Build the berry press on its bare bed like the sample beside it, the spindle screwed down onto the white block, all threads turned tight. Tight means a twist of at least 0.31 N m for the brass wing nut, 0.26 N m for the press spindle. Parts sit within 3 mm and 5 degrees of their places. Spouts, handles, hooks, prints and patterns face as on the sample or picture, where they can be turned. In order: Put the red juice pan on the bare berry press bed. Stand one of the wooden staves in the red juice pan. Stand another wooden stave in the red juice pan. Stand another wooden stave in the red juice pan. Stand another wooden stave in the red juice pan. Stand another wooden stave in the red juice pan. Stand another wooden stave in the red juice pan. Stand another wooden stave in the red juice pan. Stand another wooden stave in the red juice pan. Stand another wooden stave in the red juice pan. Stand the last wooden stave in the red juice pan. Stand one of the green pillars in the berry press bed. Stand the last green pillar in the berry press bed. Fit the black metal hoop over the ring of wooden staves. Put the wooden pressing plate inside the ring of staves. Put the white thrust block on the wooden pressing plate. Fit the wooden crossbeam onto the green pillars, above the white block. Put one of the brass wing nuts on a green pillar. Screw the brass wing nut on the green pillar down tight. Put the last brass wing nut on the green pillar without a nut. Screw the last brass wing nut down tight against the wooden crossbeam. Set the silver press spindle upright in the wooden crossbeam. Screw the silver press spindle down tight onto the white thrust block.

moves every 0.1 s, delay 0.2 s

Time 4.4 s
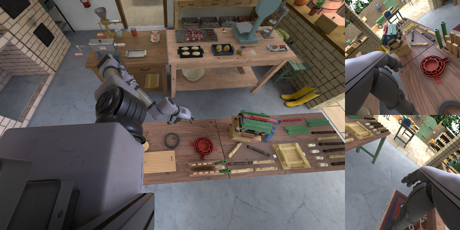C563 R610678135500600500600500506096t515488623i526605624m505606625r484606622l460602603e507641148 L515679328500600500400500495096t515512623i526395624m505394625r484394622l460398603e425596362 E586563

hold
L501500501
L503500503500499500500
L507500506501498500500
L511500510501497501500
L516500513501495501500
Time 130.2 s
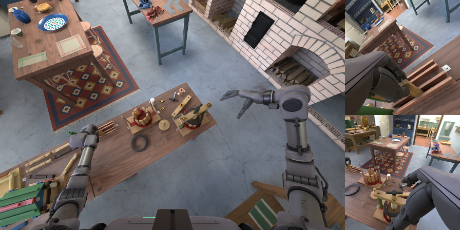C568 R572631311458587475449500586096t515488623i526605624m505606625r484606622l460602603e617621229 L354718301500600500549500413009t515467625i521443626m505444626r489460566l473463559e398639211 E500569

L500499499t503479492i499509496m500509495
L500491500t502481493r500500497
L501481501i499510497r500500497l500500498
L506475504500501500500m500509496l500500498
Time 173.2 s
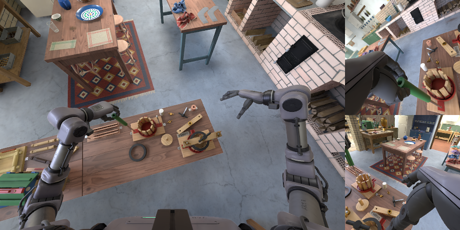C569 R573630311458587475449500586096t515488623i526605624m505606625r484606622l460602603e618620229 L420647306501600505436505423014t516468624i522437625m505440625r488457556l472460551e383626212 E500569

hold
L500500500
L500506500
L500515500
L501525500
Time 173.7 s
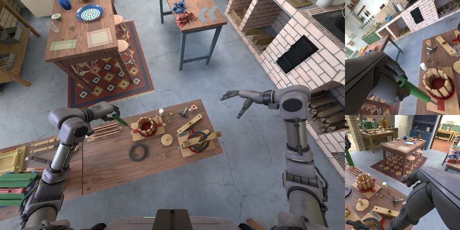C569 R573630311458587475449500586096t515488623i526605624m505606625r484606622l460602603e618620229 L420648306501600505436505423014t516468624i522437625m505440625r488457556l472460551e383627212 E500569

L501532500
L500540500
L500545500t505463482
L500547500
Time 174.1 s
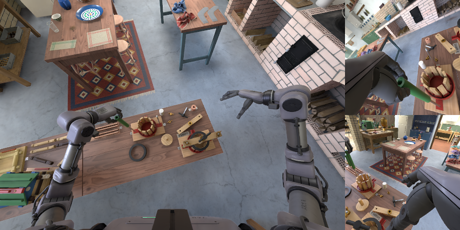C569 R573630311458587475449500586096t515488623i526605624m505606625r484606622l460602603e618620229 L420660306501600505436505423014t516468624i522437625m505440625r488457556l472460551e393635209 E500569

L500547500
L500546500
L500544500
L500538500
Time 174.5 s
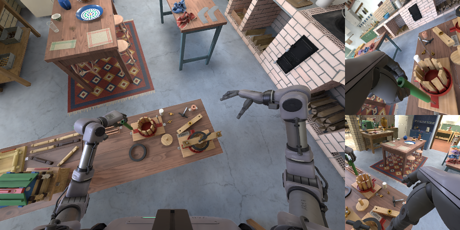C569 R573630311458587475449500586096t515488623i526605624m505606625r484606622l460602603e618620229 L420681306501600505436505423014t515468624i522437625m505440625r488457556l472460551e404642206 E500569

L500531501
L500522501
L500513500
L499506500
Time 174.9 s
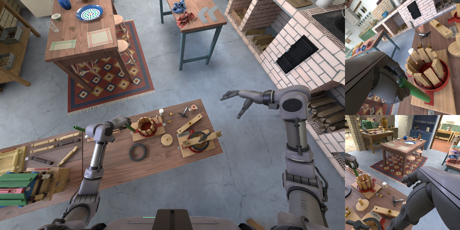C569 R573630311458587475449500586096t515488623i526605624m505606625r484606622l460602603e618620229 L421697306501600505436505423014t515468624i522437625m505440625r488457556l472460551e411645207 E500569

hold
hold
Lt504471488i499517494m500516492
Lt501490497i500506498m500506497
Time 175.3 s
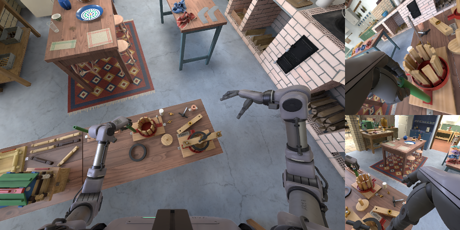C569 R573630311458587475449500586096t515488623i526605624m505606625r484606622l460602603e618620229 L420699306501600505436505423014t515468624i522437625m505440625r488457556l472460551e411645207 E500569

L500499500t500501500i500499500m500499500
hold
L500500500m500499500
Lt500500499i500499500
Lt500502500i500498500m500498500
L500498500t500506500i501493500m500492499r500501503l500501502
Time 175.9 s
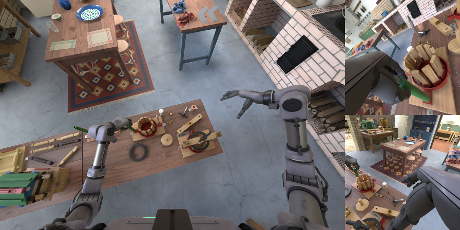C569 R573630311458587475449500586096t515488623i526605624m505606625r484606622l460602603e618620229 L420699306501600505436505423019t515470624i522435625m505438626r488457556l472460551e411645207 E500569

L500490500t500510500i501490499m500488499r500501505l501502505
L499482500500499500500t500510501i501490500m500489500r500501505l501503506
L496477503500497500500i500495500m500494500r500501505l500502505
L492477508500493500500t500502500i500499500r500501505l500500504
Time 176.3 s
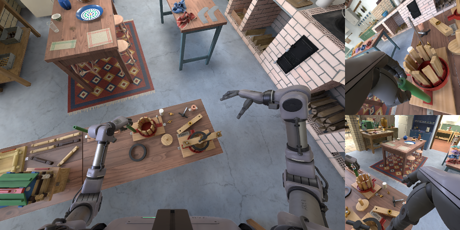C569 R573630311458587475449500586096t515488623i526605624m505606625r484606622l460602603e618620229 L420696306501600505436505423035t515478624i523427625m505428625r488458560l473461554e410645206 E500569

L483484519499488500500i500501500r500501504
L473492528499484499500
L464498536500480499500l500500501
L457500539500477500500
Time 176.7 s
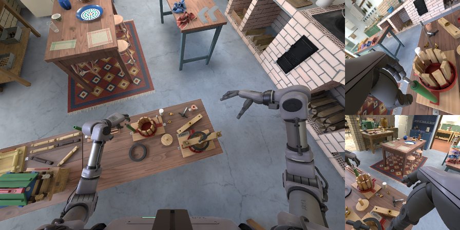C569 R573630311458587475449500586096t515488623i526605624m505606625r484606622l460602603e618620229 L415688312501600504447504415042t515481624i523424625m505425625r489459565l473462559e406643212 E500569

L451501536499476500500
L446501529499475500500
L442501515500475501500
L440502502500475501500
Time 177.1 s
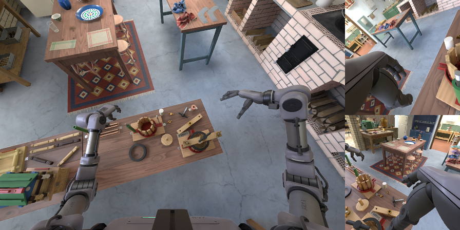C569 R573630312458587475449500586096t515488623i526605624m505606625r484606622l460602603e618620229 L396688327501600503478503402041t515481624i523425625m505425625r489460566l473462560e404640224 E500569

L439502489499475500500
L441502481499475500500
L443502476499475501500
L444502474499476500500
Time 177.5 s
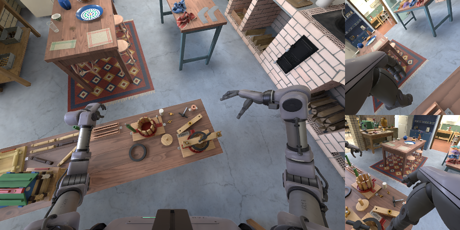C569 R573630311458587475449500586096t515488623i526605624m505606625r484606622l460602603e618620229 L370688327500600502516502401041t515481624i523425625m505425625r489460566l473462560e395635223 E500569

L444501475500476500500
L444502475499475500500
L446502476499476500500
L449502477499478501500
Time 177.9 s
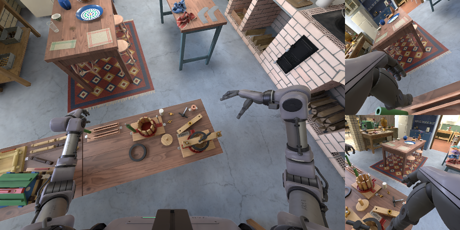C569 R573630311458587475449500586096t515488623i526605624m505606625r484606622l460602603e618620229 L345689316500600501550501414041t515481624i523425625m505425625r489460566l473462560e387629219 E500569

L458506481499481501500
L469511486499486500500
L484514493500492500500
L495515498500496501500
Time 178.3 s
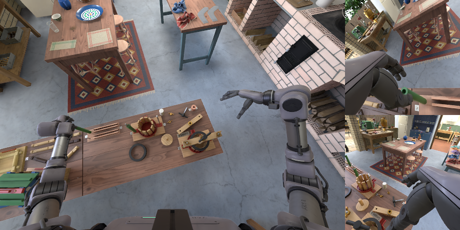C569 R573630311458587475449500586096t515488623i526605624m505606625r484606622l460602603e618620229 L325691307500600500574500433041t515481624i523425625m505425625r489460566l473462560e384626222 E500569

L500511500
L501504500500499500500
hold
hold
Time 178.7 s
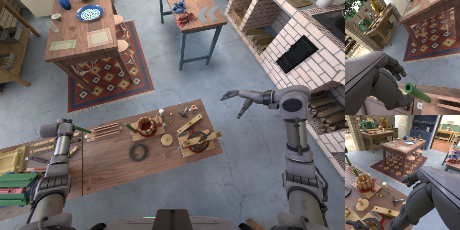C569 R573630311458587475449500586096t515488623i526605624m505606625r484606622l460602603e618620229 L322696306500600500578500437041t515481624i523425625m505425625r489460566l473462560e386627225 E500569

L501505500499500501500t500499500i500501500m500501500
L500509500499501501500t500496500i500505500m500505500
L500512500
L500512500500500500500t500496500i500505500m500505500
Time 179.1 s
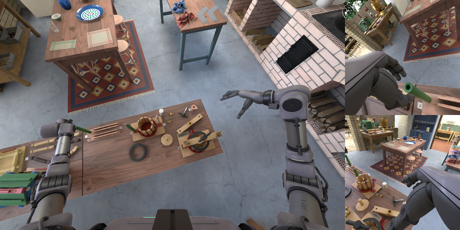C569 R573630311458587475449500586096t515488623i526605624m505606625r484606622l460602603e618620229 L322697306500600500578500438041t515481624i523425625m505425625r489460566l473462560e387628226 E500569

L500511500t500497500i500505500m500505500
L500511500t500497500i500505500m500505500
L500508500t500497500i500505500m500505500
L500505500t500497500i500505500m500505500
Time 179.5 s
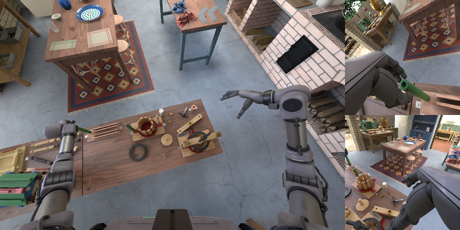C569 R573630311458587475449500586096t515488623i526605624m505606625r484606622l460602603e618620229 L322702306500600499578500437029t515476624i522432625m505432625r489460566l473462560e390629230 E500569

Lt500496500i500505500m500505500
L500501500t500496500i500505500m500505500
Lt500496500i500505500m500505500
Lt500501500i500500499m500505500
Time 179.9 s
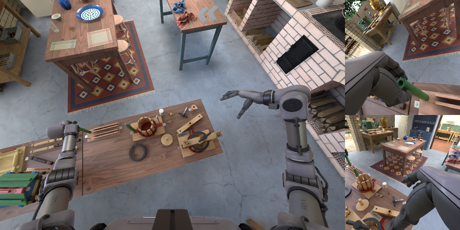C569 R573630311458587475449500586096t515488623i526605624m505606625r484606622l460602603e618620229 L322704306500600500578500437020t515473624i522437626m505438625r489460566l473462560e391629231 E500569

L500499500t500493499i500505499m500503499
L500490500t502476492i499512496m500509495r500500498l500500498
L500479500t504463484i498518493m500514491r500500497
L499467500t503470488i499515494m500512493l500500497
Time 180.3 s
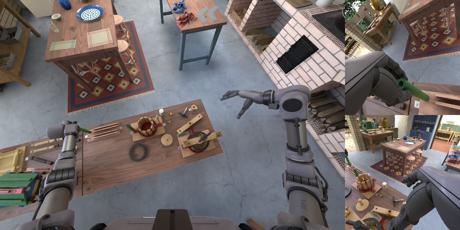C569 R573630311458587475449500586096t515488623i526605624m505606625r484606622l460602603e618620229 L323704306500600499578500437017t515473625i522439625m505442626r489460566l473462560e390629230 E500569

L500460500t504469487i499518493m500514493r500500497
L500465500t505466485i498521492m500516492r500500497l500500498
L500476501t506463482i498523490m500518490l500500498
L500488501t506461481i498524490m500519490r500499497l500500498
